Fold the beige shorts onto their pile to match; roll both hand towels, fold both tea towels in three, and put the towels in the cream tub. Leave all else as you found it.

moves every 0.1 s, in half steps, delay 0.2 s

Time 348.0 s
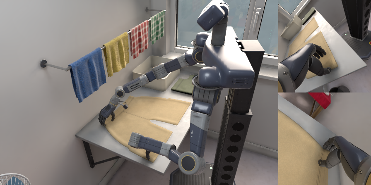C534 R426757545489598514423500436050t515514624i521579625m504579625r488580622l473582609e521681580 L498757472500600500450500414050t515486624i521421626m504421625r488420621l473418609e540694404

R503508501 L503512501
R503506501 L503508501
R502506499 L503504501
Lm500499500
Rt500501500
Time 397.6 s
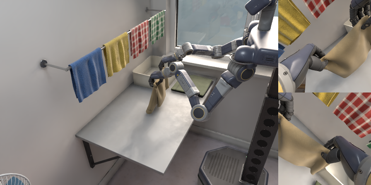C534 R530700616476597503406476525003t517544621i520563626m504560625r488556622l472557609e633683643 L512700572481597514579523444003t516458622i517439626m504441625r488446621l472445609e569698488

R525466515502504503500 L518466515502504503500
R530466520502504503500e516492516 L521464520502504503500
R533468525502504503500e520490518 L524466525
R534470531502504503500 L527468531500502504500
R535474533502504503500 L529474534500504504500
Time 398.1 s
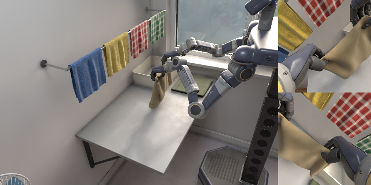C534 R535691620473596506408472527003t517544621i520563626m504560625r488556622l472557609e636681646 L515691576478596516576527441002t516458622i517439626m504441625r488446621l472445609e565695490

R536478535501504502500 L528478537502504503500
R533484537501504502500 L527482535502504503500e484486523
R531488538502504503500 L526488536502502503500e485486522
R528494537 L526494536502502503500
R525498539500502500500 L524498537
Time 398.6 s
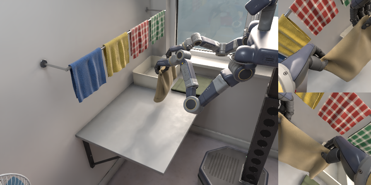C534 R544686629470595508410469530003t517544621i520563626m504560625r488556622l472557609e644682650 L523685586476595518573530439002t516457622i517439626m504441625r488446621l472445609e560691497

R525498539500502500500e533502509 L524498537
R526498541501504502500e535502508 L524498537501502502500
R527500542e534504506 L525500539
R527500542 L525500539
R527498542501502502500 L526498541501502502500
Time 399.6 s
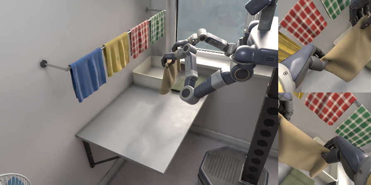C534 R557685652468594510412466532003t517544621i520563626m504560625r488556622l472557609e663685653 L536685609474594520571533437002t516457622i517439626m504441625r488446621l472445609e558687514

R531498549 L527498547
R532498551501502502500 L526500549501502502500
R532498551 L526500549
R532498551501504502500 L527498551501502502500
R531498554e528494500 L527498551e510478545
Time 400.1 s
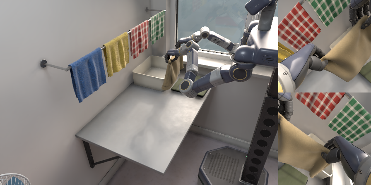C534 R565685666467594511413465534003t517544621i520563626m504560625r488556622l472557609e672686653 L543685623474594521569534436002t516457622i517439626m504441625r488446621l472445609e558683526

R532498555 L528498553e512476544
R534498554503502501500 L529500555501502502500e515478547
R535498556 L528500556
R534498559501502502500 L529498557501502502500
R532496555 L527498554
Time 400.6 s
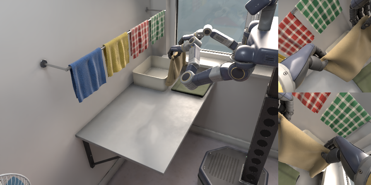C534 R574685681467593513413464535003t517544621i520563626m504560625r488556622l472557609e680685652 L550685639473594522568534435002t516457622i517439626m504441625r488446621l472445609e562677538

R521496532501502502500 L516498532501500502500
R508496509
L500498496
hold
hold
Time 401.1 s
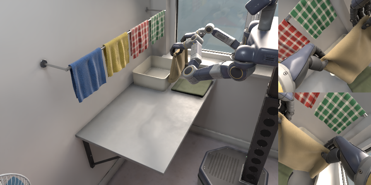C534 R579685690466593513414463536003t517544621i520563626m504560625r488556622l472557609e683685652 L555685649472594522567535435002t516457622i517439626m504441625r488446621l472445609e567673548

hold
hold
hold
hold
hold
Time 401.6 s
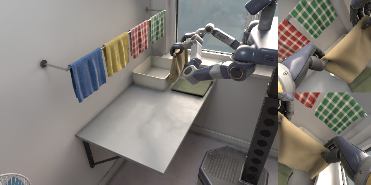C534 R579685690466593513414463536003t517544621i520563626m504560625r488556622l472557609e683685652 L555685649472593523567535435002t516457622i517439626m504441625r488446621l472445609e567673548

hold
hold
hold
hold
R497512499501502502500 L495514496501500502500
R494526501502502503500 L492528498503500505500
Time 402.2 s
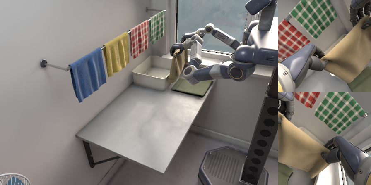C534 R579685690466593513414463536003t517544621i520563626m504560625r488556622l472557609e683685652 L554685649472593523567536435002t516457622i517439626m504441625r488446621l472445609e567673548

R494530501503500505500 L492534498503500505500
R496530500503500505500 L494532497503500505500
R499530498505500504500e506518483 L495532496503500505500
R501528497505500504500 L498530497503498505500
R501526497503500505500 L500530496503498505500e500510493
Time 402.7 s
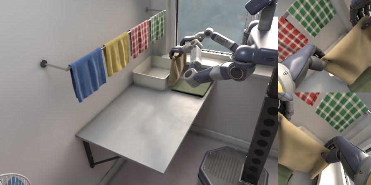C534 R577693691463592515415460535003t517544621i520563626m504560625r488556622l472557609e683690648 L553693649469592525565540435002t516457622i517439626m504441625r488446621l472445609e567677545

R502526499503500505500 L501530495503500505500
R505526497504502507500 L503530494503500505500
R508526493504502507500 L507528492504500507500
R511524491504500507500 L510526490504500507500
R516524491506500506500 L514528488504500507500
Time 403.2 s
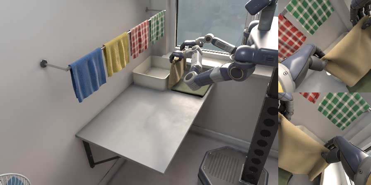C534 R577701691458589518418454534003t517544621i520563626m504561625r488556622l472557609e685695642 L553701649464589527564545437002t516457622i517439626m504441625r488446621l472445609e568681543

R517524490506500506500 L515526487504500507500
R516522488504500507500 L515524487504500507500
R516522488504500507500 L515524487503498505500
R517522490503500505500e512514470 L515524487503498505500
R519520489502500503500e512510472 L516524488503500505500
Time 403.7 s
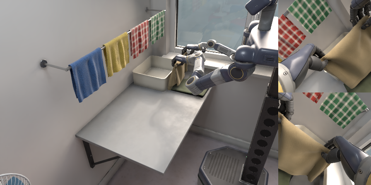C534 R581708688453586521421448532003t517544621i520563626m504561625r488556622l472557609e688702632 L556708647459586531560551439002t516457622i517439626m504441625r488446621l472445609e570687539

R519520489502500503500e510512469 L517522486
R518520487503502505500e507514468 L519522485502500503500
R518520487e507514468 L517522486502500503500
R521520488502500503500i500477491 L519522485502500503500
R522520487 L519522485
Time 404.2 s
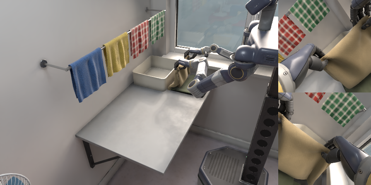C534 R585714686449583523423444531003t517544621i520563626m504561625r488556622l472557609e691706623 L561714644456583533558555440002t516457622i517439626m504441625r488446621l472445609e572691537

R522522487501500502500m501490495 L521524485501498502500
R521522485t502526486e491518457 L521522485
R523524484501500502500 L523524484499500503500m501510496
R523522484 L522522482502500503500e506508494
R523520484504500502500e467520443 L524524481
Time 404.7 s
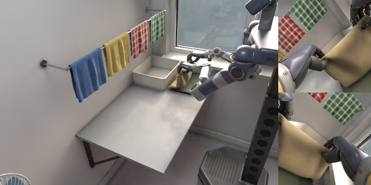C534 R591721683448582524424443530003t518544621i522563626m505561625r488556622l472557609e691711612 L567721641454582533558556441002t516457622i517439626m504441625r488446621l472445609e575695534

R523520484r500498500e432526426 L522520482501500502500t503472485l500501500
R515512489l501499500e444516451 L515512489
R506504494
hold
hold
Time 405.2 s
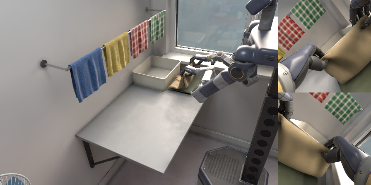C534 R596726680446580525425441529002t518545621i522563626m505561625r488555622l472557609e680716596 L572726638453581534556558441002t516457622i517439626m504441625r488446621l472446609e577698533

hold
L500498496
R503498494 L503500494
R515500489 L514502488
R527504482 L527504482501500502500
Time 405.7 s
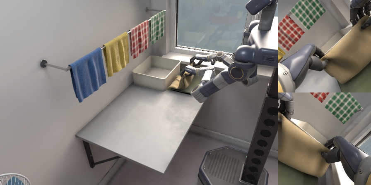C534 R596726680447581525425441529002t518545621i522563626m505561625r488555622l473556609e680716596 L572726638453581534556558441002t516457622i517439626m504441625r488446621l472446609e577698533

R530504480501500502500 L530506480
R530506480 L529506478
R528510481 L528508481
R528510481500500500500 L528510481
R528510481e480496477 L527510482501500502500
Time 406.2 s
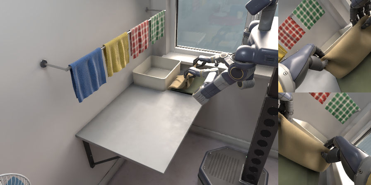C534 R603728676446580525425440529002t518545621i522563626m505561625r488555622l473556609e669717586 L579728634452581535556558441002t516457622i517439626m504441625r488446621l472446609e580700531

R527510482501500502500e489496481 L527512482
R527512482e490496483 L526512480
R527514482e491498484 L525512483
R525514483e495498487 L525516483501500502500
R523516484501500502500e495496487 L525518483
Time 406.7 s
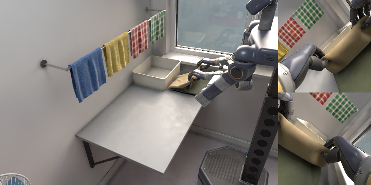C534 R610732671445579526426439529002t518545621i522563626m505561625r488555622l473556609e662715579 L586731630452580535556559441002t516457622i517439626m504441625r488446621l472446609e583703529

R525520483e497496488 L525518483501500502500
R525522483501500502500e498496489 L524522481502500503500
R523522484501500502500e499498491 L522524482
R521522485501500502500e502498492 L521522485
R519522489501500502500e504498495 L518522487501500502500
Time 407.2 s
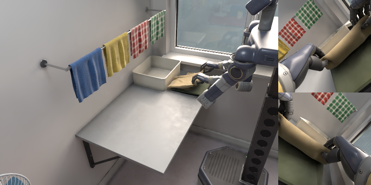C534 R617737668444578526427438529002t518545621i522563626m505561625r488555622l473556609e661714574 L592737626450579536554561442002t516457622i517439626m504441625r488446621l472446609e586705528

R517520490e501498497 L515522489
R515520489 L515520489
R511518491 L513518490
R509518492 L511518491
R512516493 L511518491
